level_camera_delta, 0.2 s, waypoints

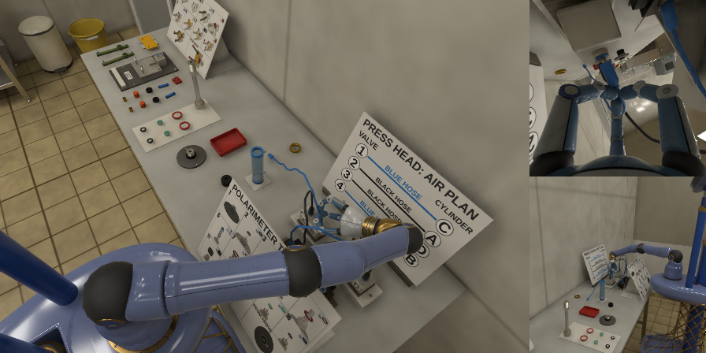R 155 850 493, -75 40 52, -61 -73 -31, 6, tips 0 -9 132, 9 7 132, -12 5 132. Base. Camera 982, 0 81 59, 100 0 0

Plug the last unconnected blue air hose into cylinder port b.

R500503500500500500494t500503498i495496497m506498497 B500500500
